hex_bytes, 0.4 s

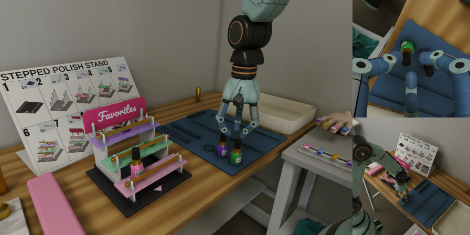R 167 273 539, 0 100 0, -65 0 76, 27, tips 0 -22 147, 19 11 146, -19 11 146. Base. Camera 393, 0 40 92, 100 -1 0

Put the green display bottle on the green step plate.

72180891A7FF8037E4CEC800800800800800800800800800800800800
